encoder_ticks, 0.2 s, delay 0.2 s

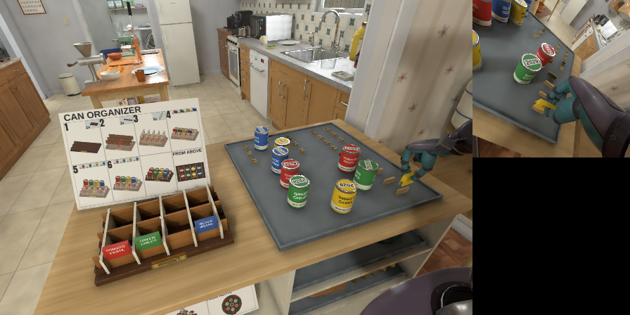R joints 23 17 -30 122 69 39 -105, 390 -235 83, 0 0 -100, 100 0 0, 6, tips 14 35 125, 25 55 126, 6 57 126, -10 41 59, -21 40 53. Torso joints 672. Base. Camera 32 382 528, 79 -22 -57, -30 -95 -5
2306,2242,1707,3434,2839,2488,853,6,14,35,125,25,55,126,6,57,126,-10,41,59,-21,40,53,672,0,0,2048

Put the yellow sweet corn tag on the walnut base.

2296,2223,1699,3427,2801,2493,893,0,16,45,122,23,48,124,6,53,124,-11,42,56,-21,40,52,672,0,0,2048
